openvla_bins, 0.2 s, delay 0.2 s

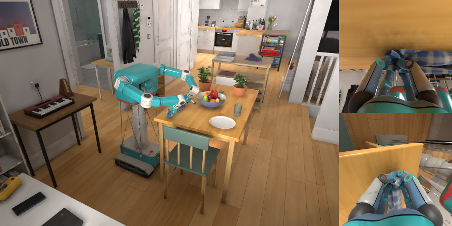R -8 25 1950, -48 62 62, -17 -76 63, 3, tips 0 -4 124, 7 0 125, 0 12 125, -11 0 126. L 129 -85 2166, -49 63 61, 18 75 -63, 1, tips 0 7 124, 11 0 126, 0 -7 128, -10 0 125. Base. Camera 931, -1 -89 -45

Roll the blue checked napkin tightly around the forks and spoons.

128 127 128 130 127 130 0 128 128 128 128 128 128 128 128 128 128 128 128 128 128 128 129 127 130 0 128 128 128 128 128 128 128 128 128 128 128 128 128 128 128
